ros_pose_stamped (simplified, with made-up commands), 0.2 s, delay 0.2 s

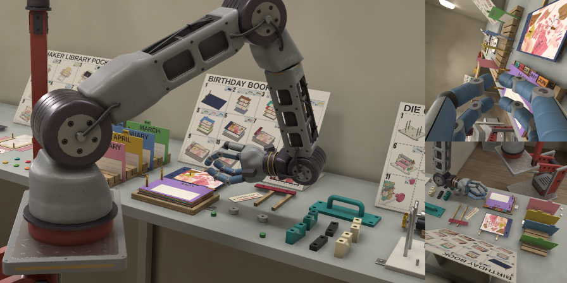R 628 318 108, -74 65 -20, 33 10 -94, 6, tips 19 -11 146, 18 11 147, -18 11 146, -18 -11 146. Base. Camera 325 -1056 557, 20 94 -27, 98 -19 6
pose: {position: {x: 0.6281, y: 0.3185, z: 0.1084}, orientation: {x: -0.649, y: -0.420, z: 0.174, w: 0.610}}
gripper: {position: 0.0060}
thumb: {thumb_x: 0.0188, thumb_y: -0.0105, thumb_z: 0.1465}
index: {index_x: 0.0184, index_y: 0.0115, index_z: 0.1469}
middle: {middle_x: -0.0184, middle_y: 0.0109, middle_z: 0.1463}
ring: {ring_x: -0.0184, ring_y: -0.0111, ring_z: 0.1463}
base: {forward: 0.0000, left: 0.0000, turn_left: 0.000}

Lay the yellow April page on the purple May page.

pose: {position: {x: 0.5926, y: 0.3742, z: 0.1301}, orientation: {x: -0.506, y: -0.556, z: 0.000, w: 0.659}}
gripper: {position: 0.0062}
thumb: {thumb_x: 0.0188, thumb_y: -0.0113, thumb_z: 0.1463}
index: {index_x: 0.0184, index_y: 0.0114, index_z: 0.1470}
middle: {middle_x: -0.0184, middle_y: 0.0113, middle_z: 0.1464}
ring: {ring_x: -0.0184, ring_y: -0.0117, ring_z: 0.1465}
base: {forward: 0.0000, left: 0.0001, turn_left: 0.000}
